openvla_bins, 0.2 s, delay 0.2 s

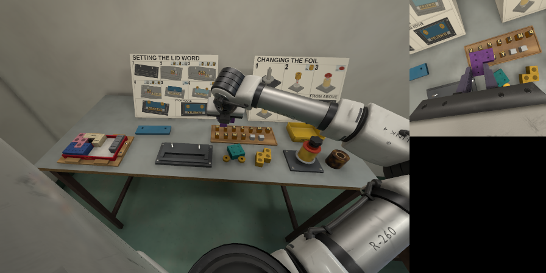R 72 -66 587, 7 23 97, 99 9 -10, 26. Base. Camera 509, 0 -72 -70

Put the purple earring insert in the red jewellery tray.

93 131 125 128 106 107 51 128 128 128
